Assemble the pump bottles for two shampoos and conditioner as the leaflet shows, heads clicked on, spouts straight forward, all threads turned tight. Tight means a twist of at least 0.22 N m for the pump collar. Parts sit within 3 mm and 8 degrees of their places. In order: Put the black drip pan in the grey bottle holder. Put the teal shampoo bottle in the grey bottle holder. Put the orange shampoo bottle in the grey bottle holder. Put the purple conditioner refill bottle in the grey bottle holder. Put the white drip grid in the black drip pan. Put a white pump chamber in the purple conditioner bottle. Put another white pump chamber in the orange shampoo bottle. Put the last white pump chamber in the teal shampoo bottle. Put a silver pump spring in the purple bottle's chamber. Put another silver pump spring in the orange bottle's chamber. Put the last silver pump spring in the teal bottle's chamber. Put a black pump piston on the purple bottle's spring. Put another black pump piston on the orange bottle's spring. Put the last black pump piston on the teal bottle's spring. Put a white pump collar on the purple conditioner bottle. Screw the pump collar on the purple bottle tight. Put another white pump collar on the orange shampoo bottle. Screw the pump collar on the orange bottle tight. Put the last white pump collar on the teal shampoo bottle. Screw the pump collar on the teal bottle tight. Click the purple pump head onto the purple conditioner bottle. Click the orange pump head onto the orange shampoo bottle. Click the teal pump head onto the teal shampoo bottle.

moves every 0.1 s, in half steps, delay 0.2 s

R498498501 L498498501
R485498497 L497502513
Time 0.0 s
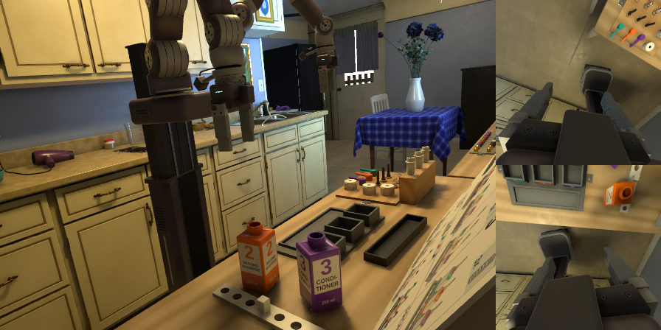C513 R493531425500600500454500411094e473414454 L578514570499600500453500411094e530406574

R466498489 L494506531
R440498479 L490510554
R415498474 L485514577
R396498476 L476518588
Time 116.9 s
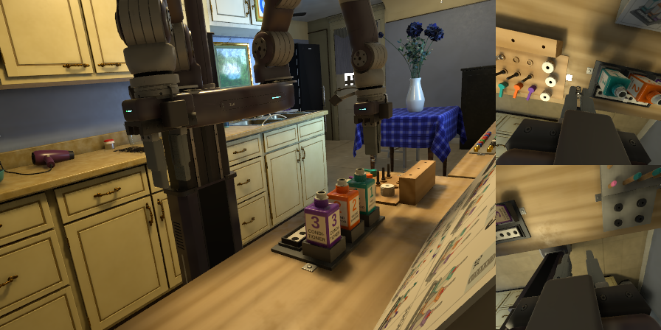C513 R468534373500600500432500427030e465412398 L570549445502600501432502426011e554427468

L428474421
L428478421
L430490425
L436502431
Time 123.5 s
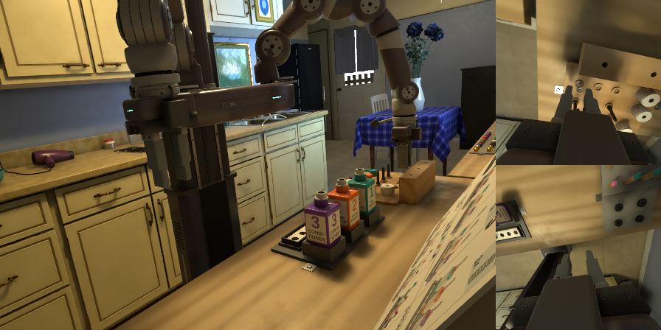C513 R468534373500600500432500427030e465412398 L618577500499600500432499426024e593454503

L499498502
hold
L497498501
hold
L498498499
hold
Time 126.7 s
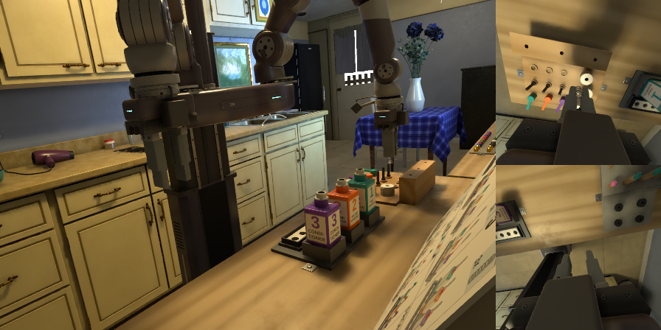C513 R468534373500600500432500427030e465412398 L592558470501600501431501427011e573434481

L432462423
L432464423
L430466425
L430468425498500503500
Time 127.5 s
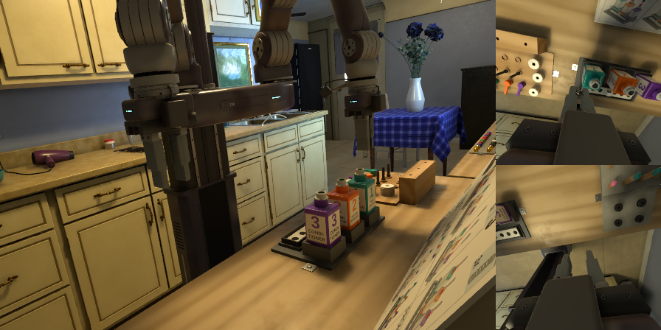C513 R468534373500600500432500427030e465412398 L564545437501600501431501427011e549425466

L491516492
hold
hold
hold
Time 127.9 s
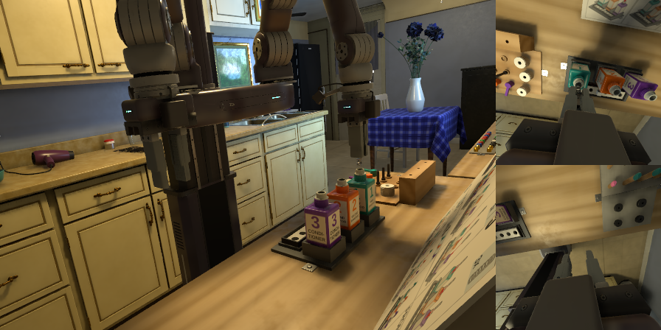C513 R468534372500600500432500427030e465412398 L561548434501600500431501427011e547428463

L499500502
L500502500
L502506501
L502508501
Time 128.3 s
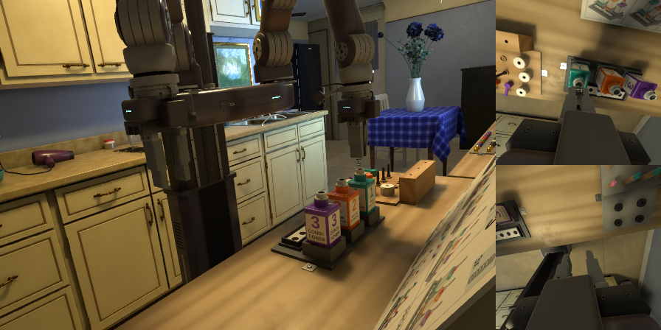C513 R468534372500600500432500427030e465412398 L561548433500600500431500427011e547428462

L501510503
L499508502
L499508502
L501508503
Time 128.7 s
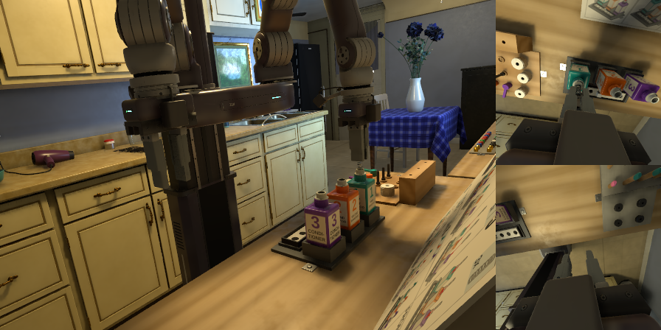C513 R468534373500600500432500427030e465412398 L561550433500600500431500427011e548430461

L501508503
L501508503
L501510503
L501510503
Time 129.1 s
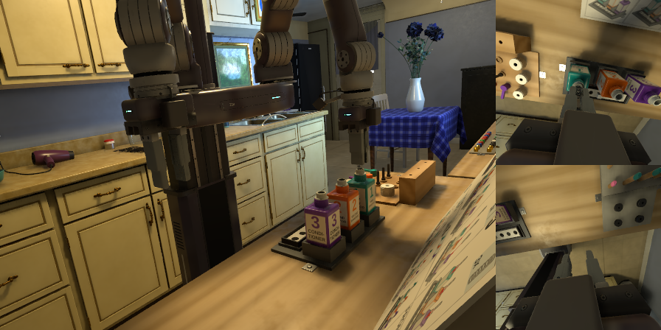C513 R468534373500600500432500427030e465412398 L561553433500600500431500427011e548431460

L501508503
L499508502
L499508502
hold
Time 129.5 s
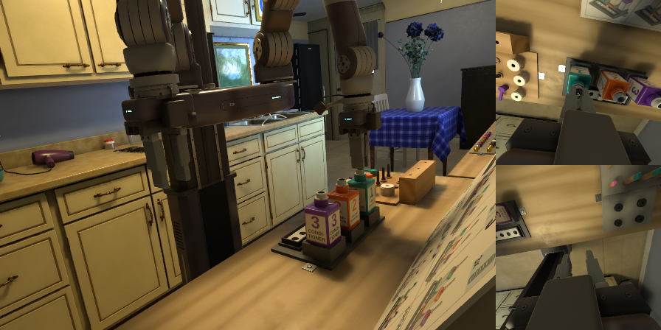C513 R468534373500600500432500427030e465412398 L561555433500600500431500427011e549433459

hold
hold
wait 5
L501498503499500502510
hold
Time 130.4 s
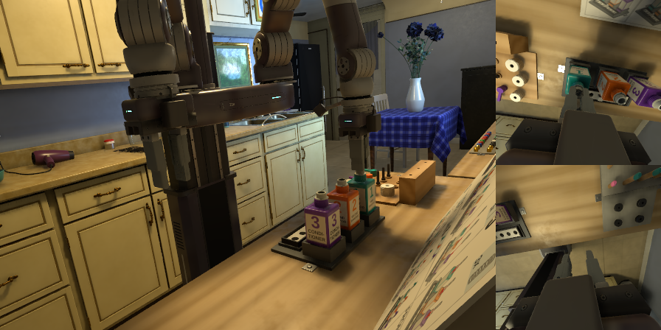C513 R468534373500600500432500427030e465412398 L561555433500600500431500427011e549433459

hold
hold
hold
hold
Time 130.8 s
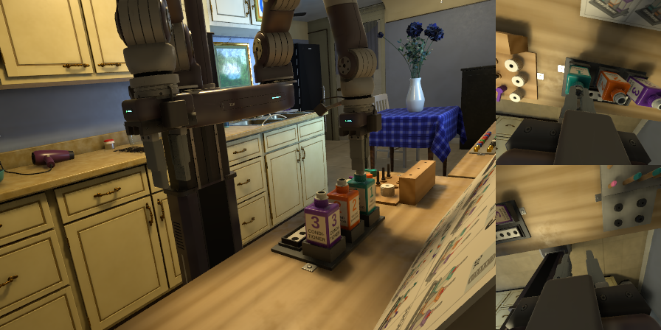C513 R468534373500600500432500427030e465412398 L561555433500600500431500427021e549433459

L501492506
L505478513
L516472530
L532484559
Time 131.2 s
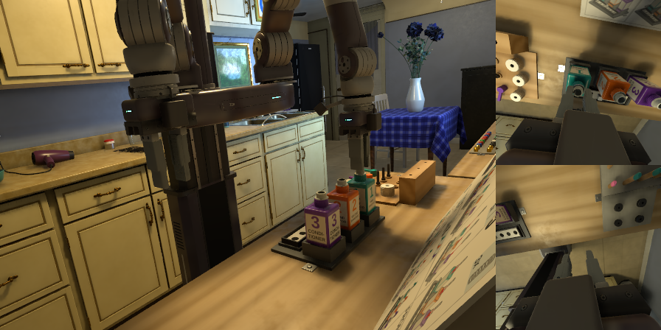C513 R468534372500600500432500427030e465412398 L562552435500600500431500427021e549432461

L545500582
L549512590
L553520593501500498500
L553524593
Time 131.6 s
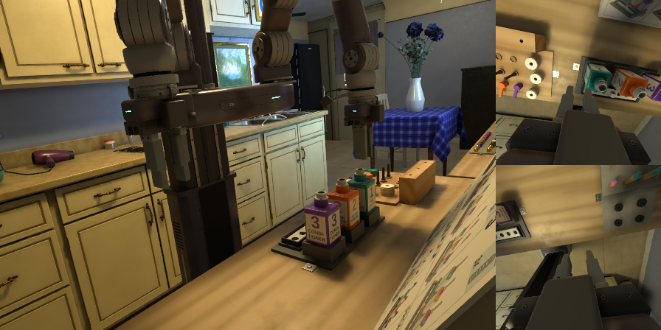C513 R468534373500600500432500427030e465412398 L570552449499600499431499427021e556429469

L550526593
L550528593
L550530593
L550532593
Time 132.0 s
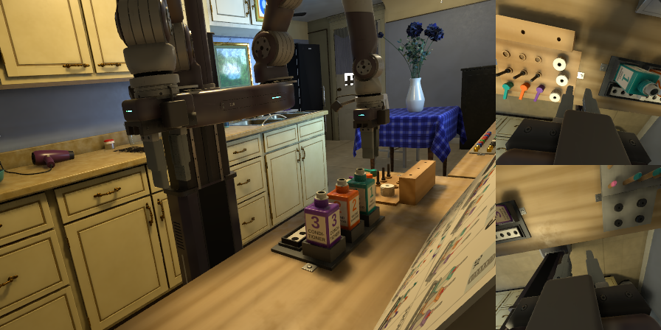C513 R468534373500600500432500427030e465412398 L581558468499600499431499427021e568432479

L549538590
L544544584
L534546567
L520542541
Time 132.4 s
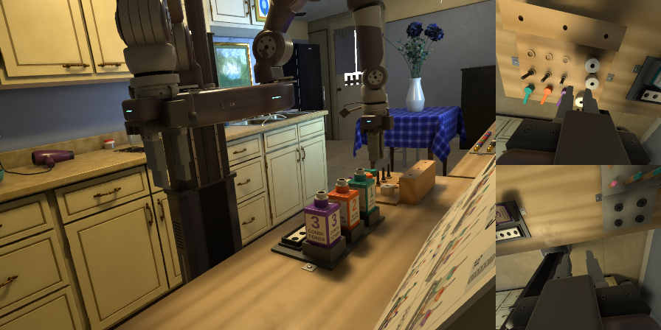C513 R468534373500600500432500427030e465412398 L591566486499600499431499427021e578440492

L508532520
hold
hold
L496500502
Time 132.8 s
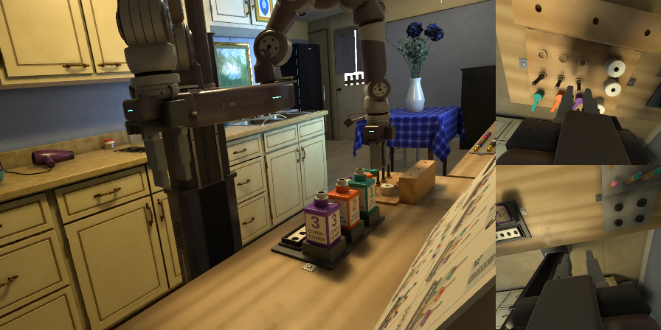C513 R468534373500600500432500427030e465412398 L594573491499600499431499427021e582446495

hold
hold
hold
L497512501500498500500
L496526499
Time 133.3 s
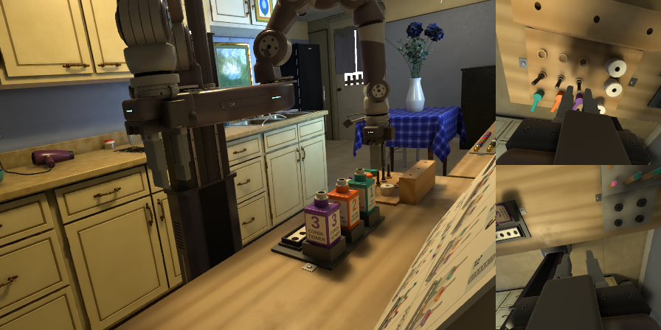C513 R468534373500600500432500427030e465412398 L594573491500600500431499427021e582446495

L496532499
L499530502
L499516502
L499504502
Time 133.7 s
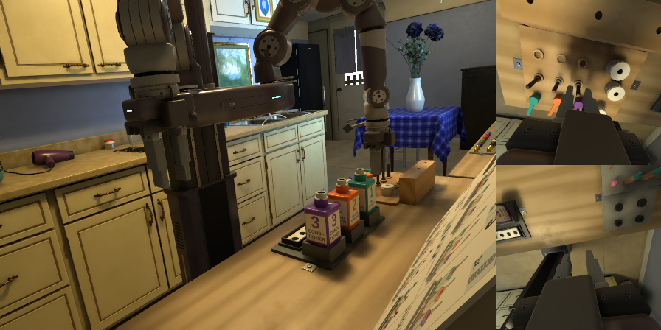C513 R468534373500600500432500427030e465412398 L594579491499600500432499427021e584452494

L499498502501500498500
L499498502501500498486
hold
hold
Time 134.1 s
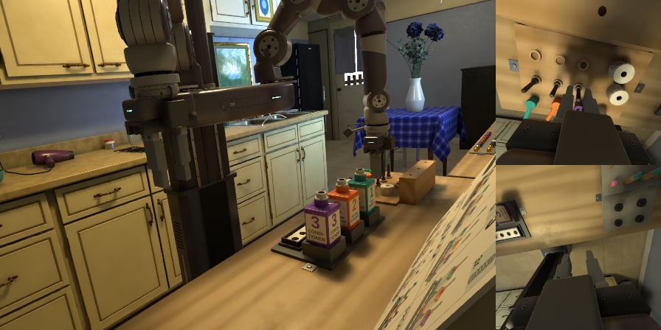C513 R468534373500600500432500427030e465412398 L593580491500600500432500427020e585453494

hold
L499500502500500500497
hold
hold
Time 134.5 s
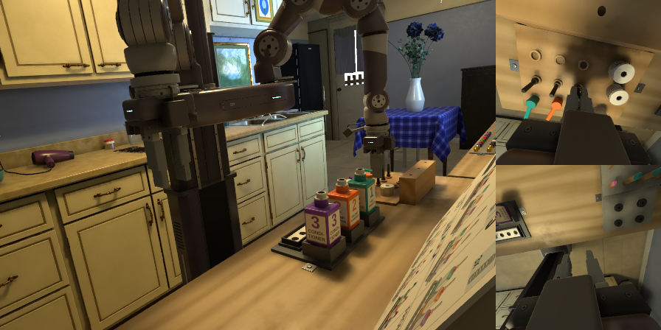C513 R468534373500600500432500427030e465412398 L594580491500600500432500427007e585453494

hold
hold
L496478499
L492456494
L476442471
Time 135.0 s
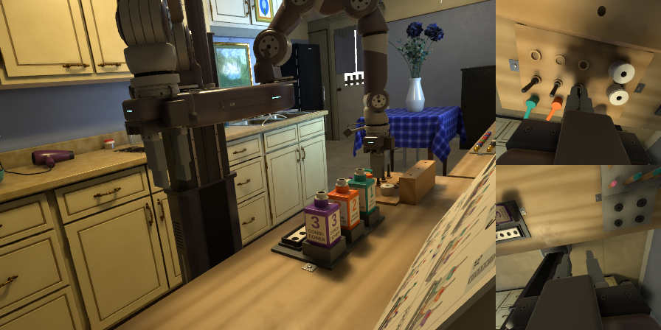C513 R468534373500600500432500427030e465412398 L593578491500600500432500427006e585451494

L462436447
L450438429
L445444421499500502500
L442450416
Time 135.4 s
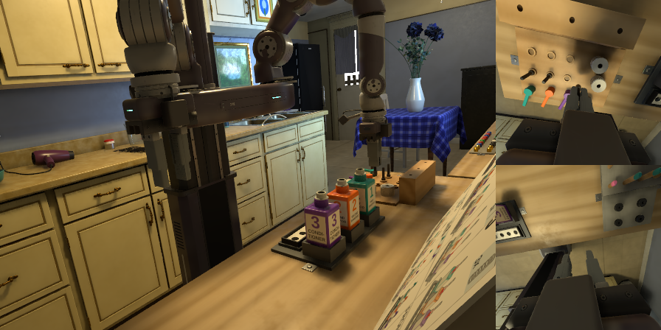C513 R468534373500600500432500427030e465412398 L585564479501600500432501427006e579438484

L443454417
L445456421
L450460424
L460468435
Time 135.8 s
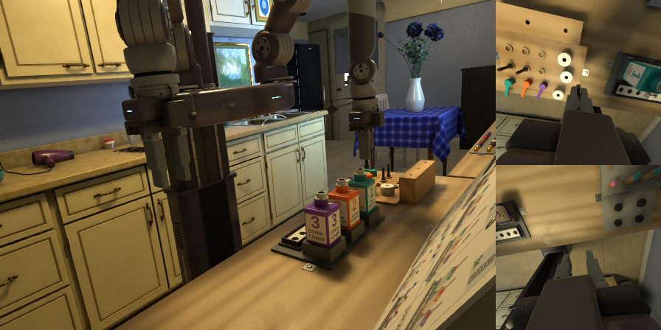C513 R468534373500600500432500427030e465412398 L574556464501600500432501427006e568429470

L468476451
L477480462
L480480466
L478480465
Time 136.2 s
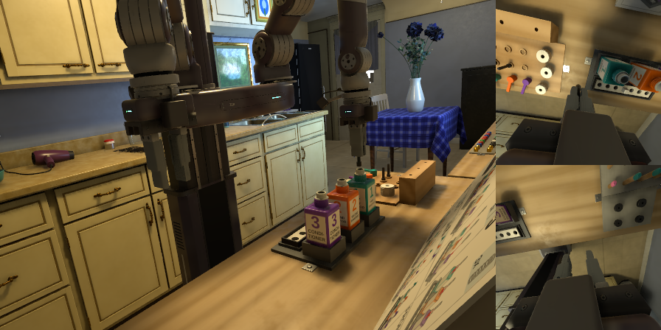C513 R468534372500600500432500427030e465412398 L567551453500600500432500427006e560424462

L469478454
L454470434
L441466420
L436466417
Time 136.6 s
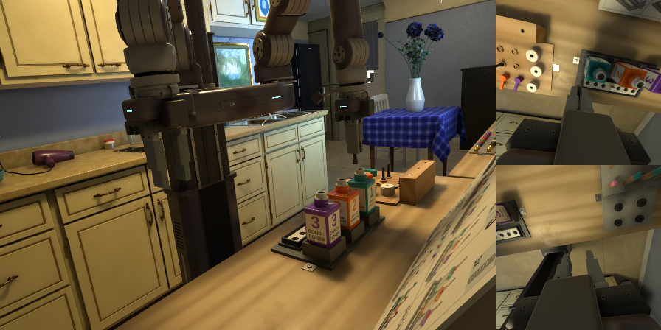C513 R468534373500600500432500427030e465412398 L560546442501600500432501427006e551421459

L436468417
L437472415
L438476413
L437480412
